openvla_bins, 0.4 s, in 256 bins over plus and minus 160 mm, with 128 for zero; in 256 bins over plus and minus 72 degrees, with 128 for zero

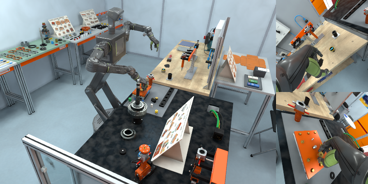R 31 -23 1675, -4 84 54, 96 -13 26, 16, tips 13 29 123, 24 59 125, 6 60 125, -10 41 58, -21 41 52. L 179 -463 2161, -3 84 54, -84 -31 44, 34, tips 15 -13 124, 15 -80 125, 6 -43 74, -10 -40 66, -21 -39 60. Base. Camera 1834, 3 -84 -54

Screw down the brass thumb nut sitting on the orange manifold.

128 128 128 126 174 157 2 128 128 128 128 127 128 128 127 128 127 129 127 128 128 128 128 128 128 128 128 128 90 128 128 128 128 128 128 128 128 128 128 128 128 128 128 128 128 128 128
